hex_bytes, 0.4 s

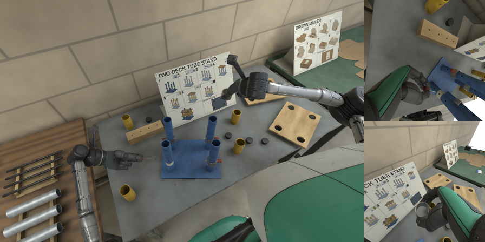R 165 484 511, -45 84 31, 66 8 75, 37, tips 15 20 124, 24 71 125, 6 72 125, -10 43 56, -22 42 51. L -205 654 319, 98 20 -3, 17 -91 -38, 5, tips 15 -36 124, 24 -54 125, 6 -57 125, -10 -43 56, -22 -42 51. Base. Camera 770, -3 79 61, 100 4 0

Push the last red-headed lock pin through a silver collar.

8802B08DA9367D161BC468008008008008008008008008008008008008008008007867278EA6628F677AFFF800800800800800800800800800800800800800800800800800800
